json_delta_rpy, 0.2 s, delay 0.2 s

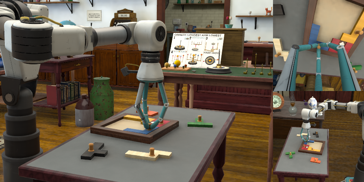R 580 -152 838, -1 -1 -100, 46 89 -1, 6, tips 0 -8 198, 9 6 199, -8 5 198. Base. Camera 872 -1248 1166, -29 94 -19, 96 29 0

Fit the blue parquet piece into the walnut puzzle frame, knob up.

{"arm": {"position": {"x": 0.0, "y": -0.2, "z": -1.3}, "grip": 0.04, "thumb": {"thumb_x": 0.0, "thumb_y": -5.1, "thumb_z": 1.0}, "index": {"index_x": 7.5, "index_y": 5.3, "index_z": 2.2}, "middle": {"middle_x": -7.0, "middle_y": 3.1, "middle_z": 2.0}}}
